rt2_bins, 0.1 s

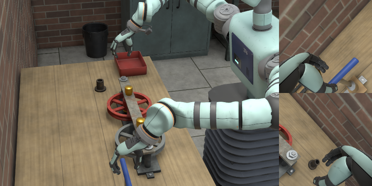R 506 -299 172, 0 0 -100, 100 0 0, 39, tips 13 13 104, 18 65 105, 3 65 105. L 615 384 168, 0 -1 -100, -100 -1 0, 39, tips 12 -14 104, 18 -65 105, 4 -66 106. Base. Camera 767 1246 970, -18 -83 -53, -98 21 0

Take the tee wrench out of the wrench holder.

0 128 128 128 128 128 128 132 128 128 128 128 128 128 128 128 128 128 127 122 128 128 128 163 128 128 128 128 128 128 128 128 128 128 128 128
